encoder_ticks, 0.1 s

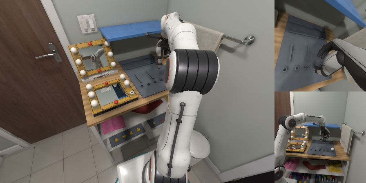R joints 26 16 79 -20 68 -19, 638 -260 152, -18 6 -98, 89 -42 -19, 47, tips 21 32 177, 34 100 178, 9 100 178, -14 57 94, -31 56 84. Torso joints 335. Base. Head -20 45. Camera 18 128 584, 67 -24 -71, -34 -94 0
2341,2234,2947,1824,2827,1829,47,21,32,177,34,100,178,9,100,178,-14,57,94,-31,56,84,335,0,0,2048,1825,2559

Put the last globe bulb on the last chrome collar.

2404,2263,2923,1930,2807,1650,46,21,32,177,34,101,178,9,100,178,-14,57,93,-30,56,84,335,0,0,2048,1826,2559
